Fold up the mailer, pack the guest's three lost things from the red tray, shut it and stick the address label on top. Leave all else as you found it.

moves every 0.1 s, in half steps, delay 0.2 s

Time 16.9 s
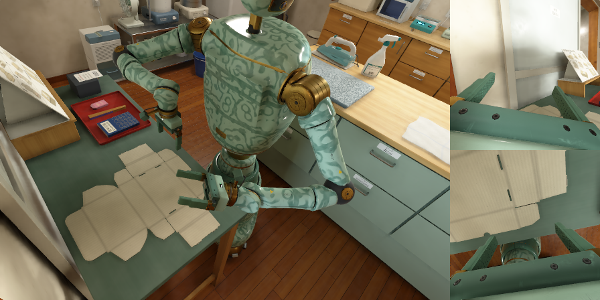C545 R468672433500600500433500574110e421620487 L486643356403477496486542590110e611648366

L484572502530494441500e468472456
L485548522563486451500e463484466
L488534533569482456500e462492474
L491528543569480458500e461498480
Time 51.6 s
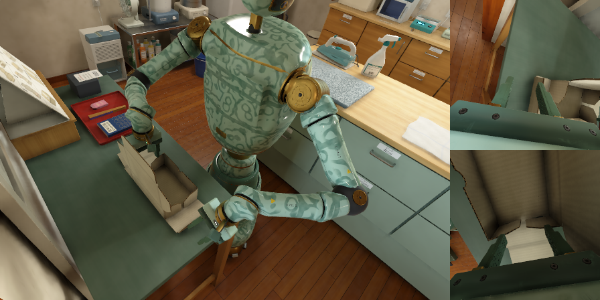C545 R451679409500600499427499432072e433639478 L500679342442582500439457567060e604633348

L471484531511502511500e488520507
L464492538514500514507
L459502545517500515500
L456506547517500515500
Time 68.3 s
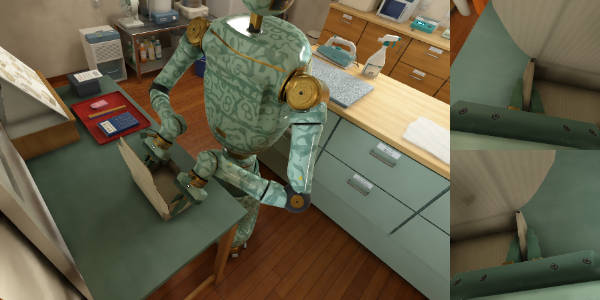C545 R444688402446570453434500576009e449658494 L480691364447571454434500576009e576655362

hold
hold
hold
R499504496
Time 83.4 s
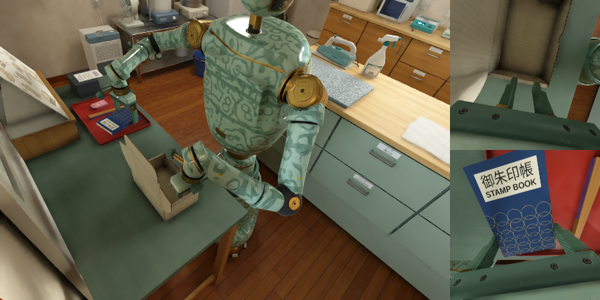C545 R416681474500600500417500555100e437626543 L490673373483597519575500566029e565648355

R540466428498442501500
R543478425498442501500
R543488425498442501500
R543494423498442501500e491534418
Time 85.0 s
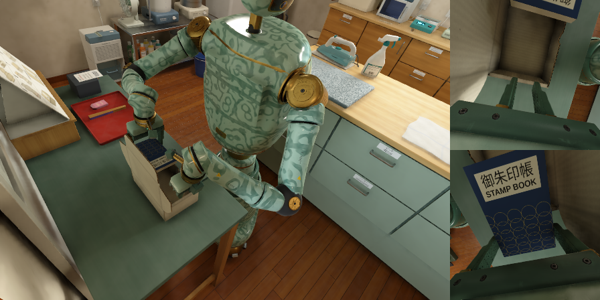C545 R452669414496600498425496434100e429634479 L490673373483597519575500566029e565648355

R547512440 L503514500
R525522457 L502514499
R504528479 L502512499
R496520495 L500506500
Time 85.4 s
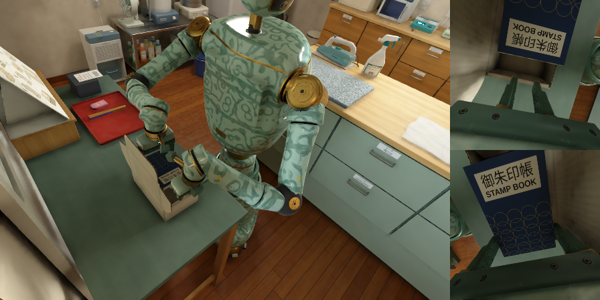C545 R463670400496600498425496434100e437635464 L490675372483597519575500566029e566650356

hold
L501500502
hold
hold
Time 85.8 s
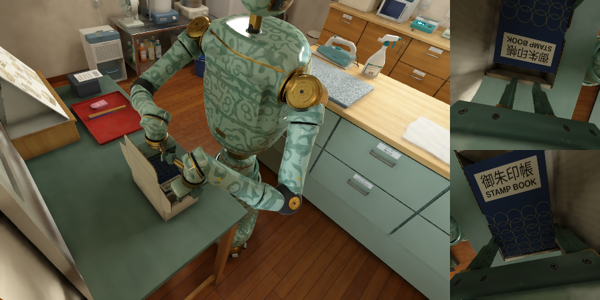C545 R463674397497600497425496434100e440638463 L490677372483597519575500566029e566651357

hold
hold
L501498502
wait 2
R497516500 L498500501
R496534501e520532512 L498502504
R498544501 L498504504
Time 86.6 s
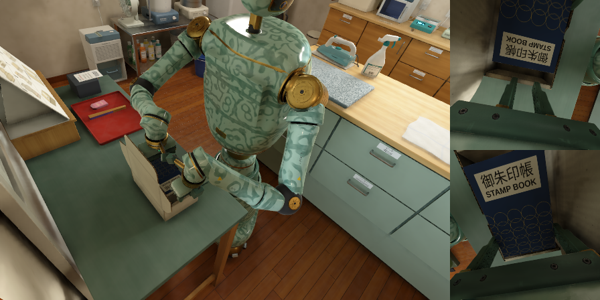C545 R463675397497600497425496434100e441639463 L490677372483597519575500566029e566651357

R501546502500500497500 L501504502
R503546500502500496500 L502504499
R503544500 L502506499
R500536500502500499500 L500508500
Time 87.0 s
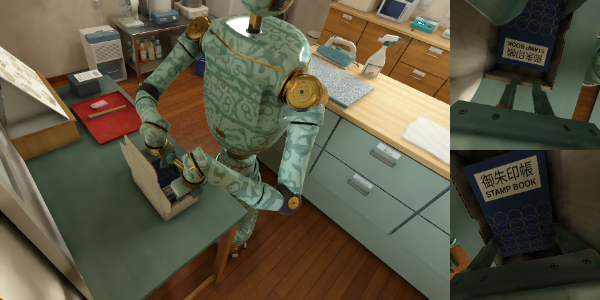C545 R462683397498600498424497435100e445645465 L490678373483597520575500566029e566652358

R498526501502500499500 L501506502
R501516502 L501506502
R500510500
hold
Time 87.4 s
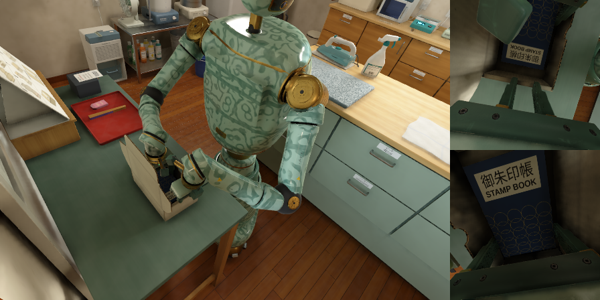C545 R462692397499600500424499435100e448648466 L490679373483597519575500566029e567652358

R500500500
hold
hold
R500498500500500500510
hold
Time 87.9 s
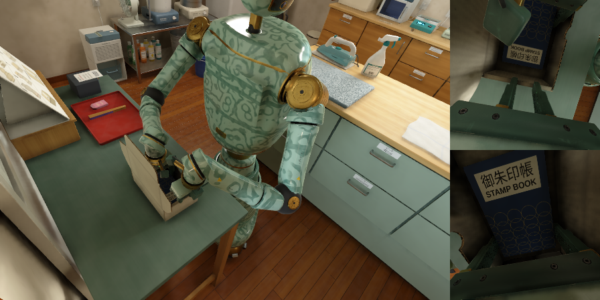C545 R462693397499600500424499435100e448649466 L490679373483597520575500566029e567652358

R500492503500500497495
R493482508
R487466516500500500500e482492509
R480454520
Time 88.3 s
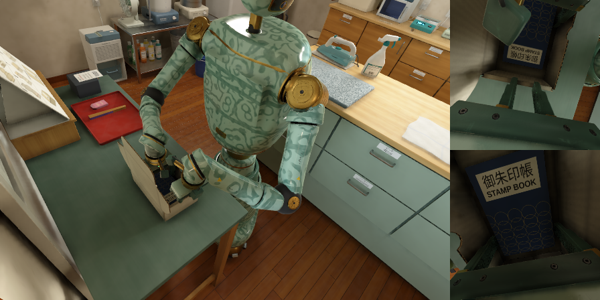C545 R462693397500600500424500435105e448649467 L490679373483597520575500566029e567652358

R477444526
R474436531
R475438533 L500496500
R479450535 L501482502
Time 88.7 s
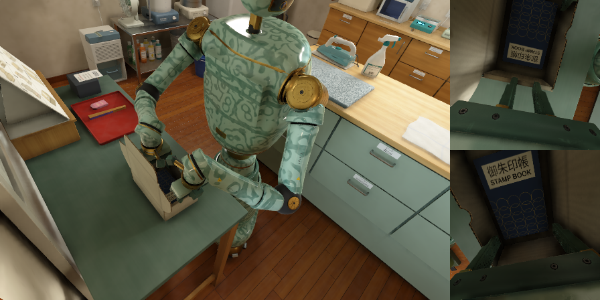C545 R459684401500600499424499434101e442645469 L490679373483597520575500566029e567652358

R475458545502500499490 L506464495501500502500e502482483
R464462564 L516452485504500505500e513478477
R457472577502504499481 L519440472509500508500e524470469
R450486582502514499500 L519428457512500509500e525458460
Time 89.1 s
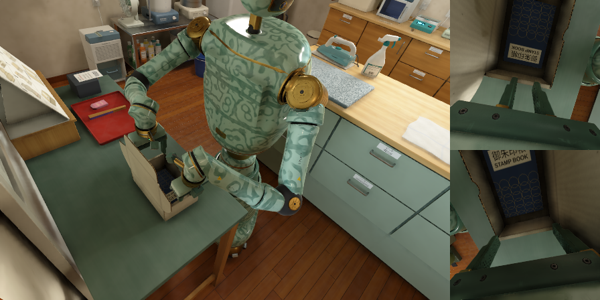C545 R454672409500600499425499434099e432637475 L491675372483597520575500566029e567650356

R446496583502528499490 L514420443515500509497e519452460
R443502583503542500500 L503422436515500509500e507452464
R442504581503552500489 L483430437514500512500e488460471
R437502578502556499500 L463444443514500512500e465468482
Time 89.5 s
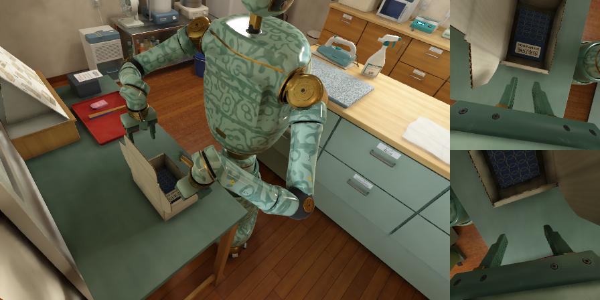C545 R444668426500600499418499443070e426633494 L494661363477593527575499566026e571642348

R434502575500556500491 L452464459512500509500e452482494
R433504576500556500500 L451486480508500507500
R434504575502556499500e509476579 L463502498504500505500
R434502575503556500500
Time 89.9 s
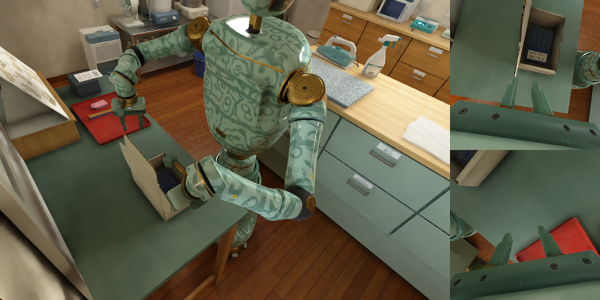C545 R429669445500600499401500484050e425627518 L486648351470588538575497566026e563635345

R436502574501556502500 L496502501
R437502575501556502500
R436504574500554500500 L501500502500500500500
R434504575500554500500
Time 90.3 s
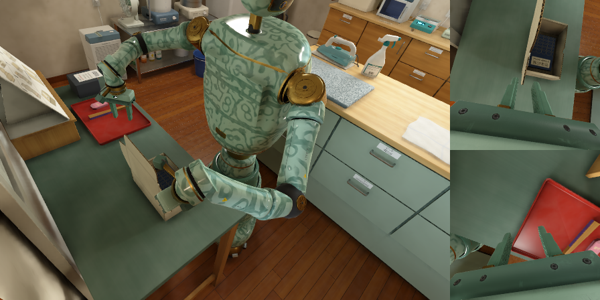C545 R417669459500600500402500521050e427622530 L482649351469587539576498565026e561636346

R436504574501554502500
R436504574501556502500
R439518571500548500500
R442536566500532500500
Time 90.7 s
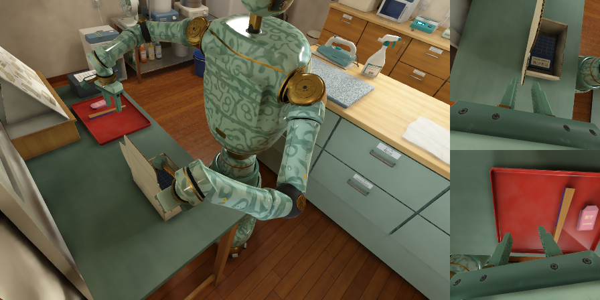C545 R403670475500600500419500558050e430613542 L482649351469587539576498565026e561636346

R454542554501518502500
R467538539
R482526522
hold
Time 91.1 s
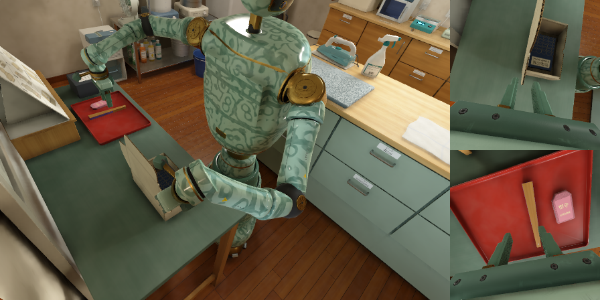C545 R391677489500600500437500577050e432609546 L482649351469587539576498565026e561636346

R501500502
hold
hold
R497528500500500500494
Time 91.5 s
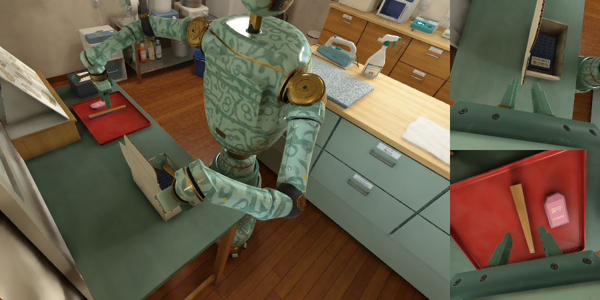C545 R388680492500600500437500578050e433609546 L482649351469587539576498565026e561636346

R494554499
R496556501500500500494
R498540501
R501526502
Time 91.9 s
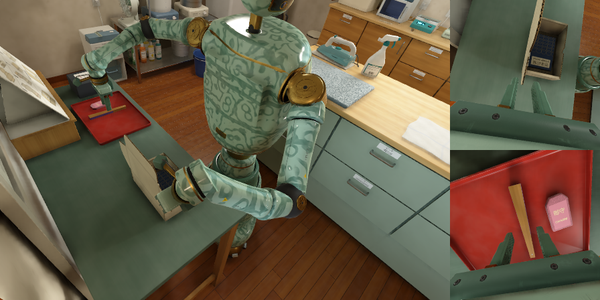C545 R388686491500600500437500578044e432613545 L482649351469587539576498565026e561636346

R501518502
hold
hold
hold
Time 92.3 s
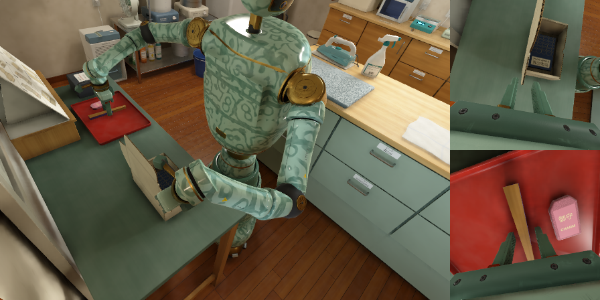C545 R387692492500600500437500578038e433616544 L482649351469587539576498565026e561636346

R500500500500500500494
hold
R502500499500500500494
hold
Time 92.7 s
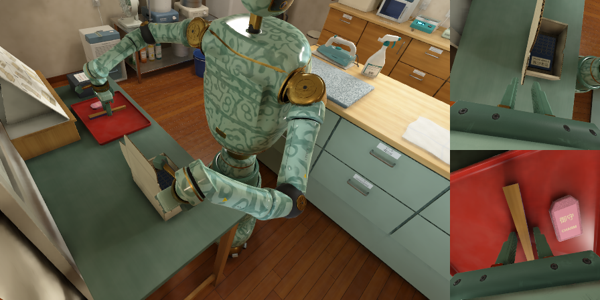C545 R387693492500600500437500578032e433617543 L482649351469587539576498565026e561636346

R501498502500500500494
hold
R500498500500500500494
hold
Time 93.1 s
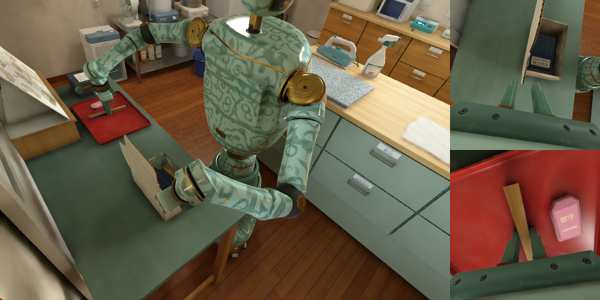C545 R387693492500600500437500578020e433617543 L482649351469587539576498565026e561636346

R500500500500500500494
hold
R501500502500500500494
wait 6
R502476499
R503448495500498500500
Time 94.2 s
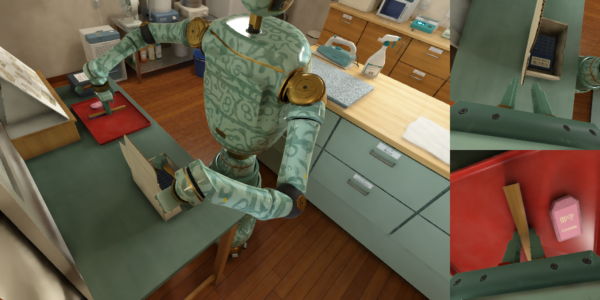C545 R387693492500600500437500578017e433617543 L482649351469587539576498565026e561636346

R514426482500488500500
R527420466499476498500
R540428451499462498500
R550442438499450498500
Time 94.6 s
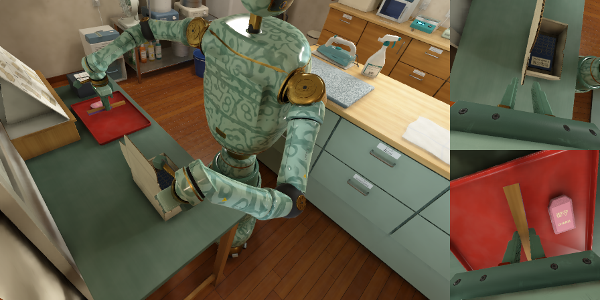C545 R389684490500600500434500575017e432612545 L482649351469587539576498565026e561636346

R560462430500444500500
R566476428500442500500
R571488429499442498500
R574494429499444498500
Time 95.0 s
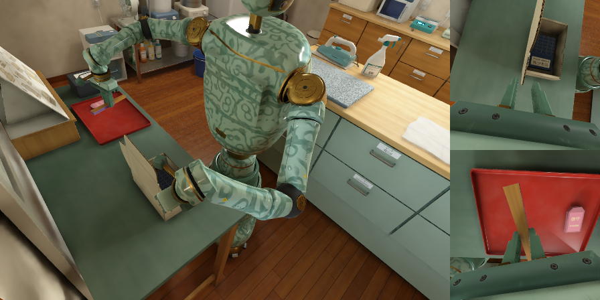C545 R399671478499600500413500549017e430612542 L482649351469587539576498565026e561636346

R574498429500444500500
R574498429500444500500e489546437
R572496430500442500500
R572496430499442498500
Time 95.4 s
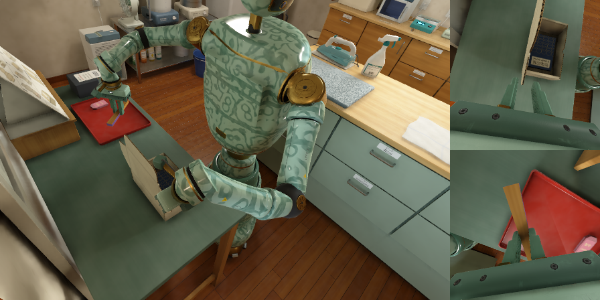C545 R414670462499600500400500509017e427620533 L482649351469587539576498565026e561636346

R574498429499444498500
R572498430500446500500
R572496430500444500500e500530413
R574496429499446498500
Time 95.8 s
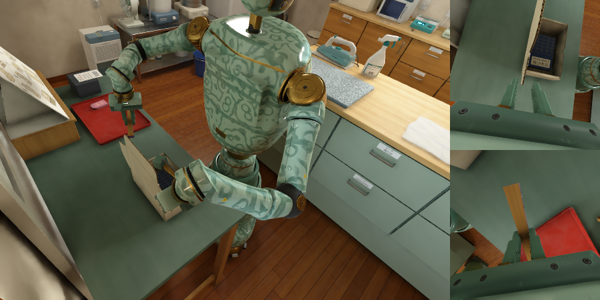C545 R431670445500600500407500462017e425629513 L482649351469587539576498565026e561636346

R571498429499464498500
R570498427500484500500
R569498426e517508405
R569498426e524508407
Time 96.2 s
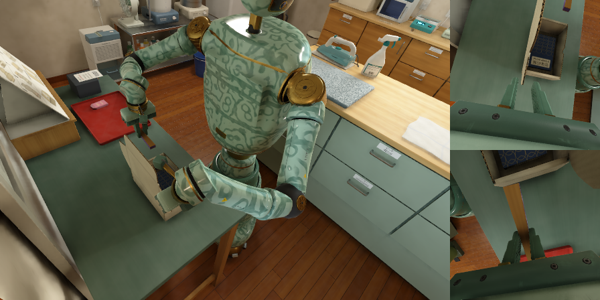C545 R444669431500600500423500436017e425632498 L482649351469587539576498565026e561636346

R567498427497500500500e529504411
R567498427e534502410
R566498425e540502412
R566498425e547500417
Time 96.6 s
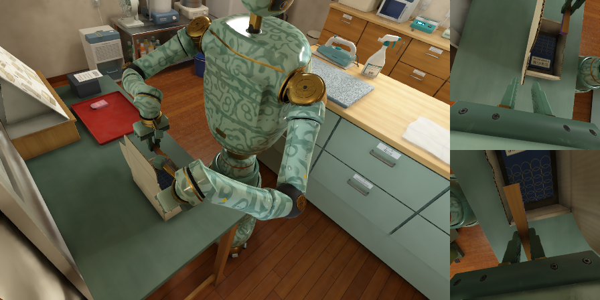C545 R458669415500600501425500434017e429633478 L482649351469587539576498565026e561636346

R566502425e555502421 L500498500
R561508432e556506433
R539522456e544518463
R515532483e529528495
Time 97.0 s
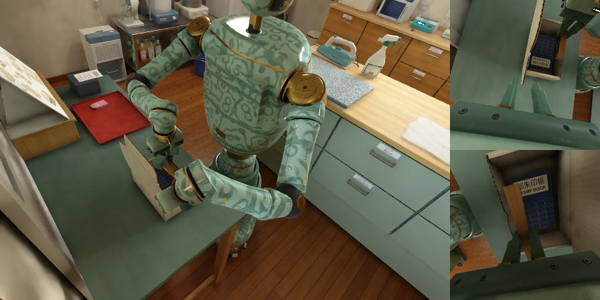C545 R472669398500600501425501434017e439633459 L482649351469587539576498565026e561636346

R503522498e515522506
R500508503
hold
hold
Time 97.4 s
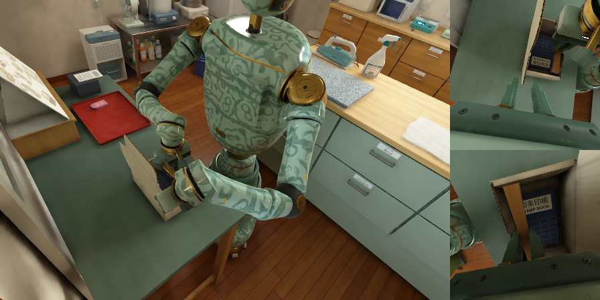C545 R478675392500600500425500434017e446637455 L482649351469587539576498565026e561636346

R498524504
R496550508500498500500
R499562508
R501556504
